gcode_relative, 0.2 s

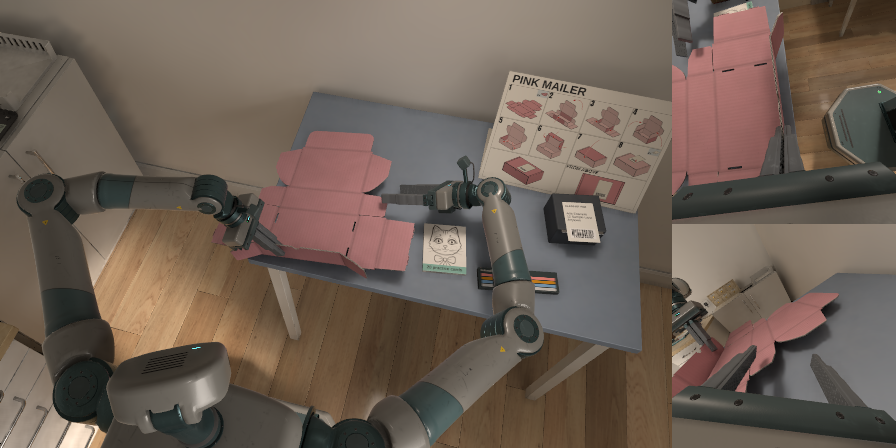R 755 -197 62, 10 90 -42, 75 -35 -57, 100. L 527 57 54, 5 -49 -87, -100 -1 -5, 3. Base. Camera -22 -260 1207, 49 15 -86, 24 -97 -3

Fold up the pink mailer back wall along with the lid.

T1 G91 G1 X0.4 Y-0.4 Z-1.2
T2 G91 G1 X0.0 Y0.0 Z0.0 A-0.3 B0.1 C-0.1 S0.0
